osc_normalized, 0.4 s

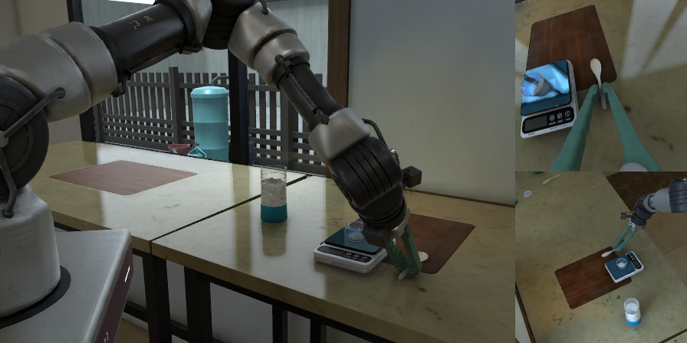R 616 207 940, 48 44 -76, 67 -74 -1, 5. Camera 270 -488 1290, 12 96 -24, 99 -13 -2

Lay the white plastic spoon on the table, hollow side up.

[0.002, -0.001, -0.004, 0.000, 0.000, 0.000, 0.54]
